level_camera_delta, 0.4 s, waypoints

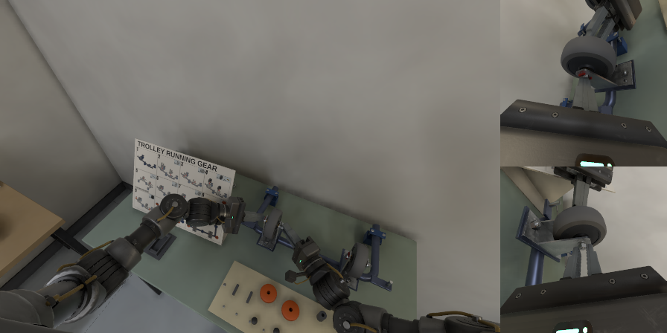R 118 679 362, -48 2 88, 1 -100 3, 12. L 35 680 404, 92 37 14, -26 82 -51, 0. Base. Camera 816, 0 73 69, 100 0 0

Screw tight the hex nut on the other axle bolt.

R500500500435499532488 L501500499499501500500 B500500500
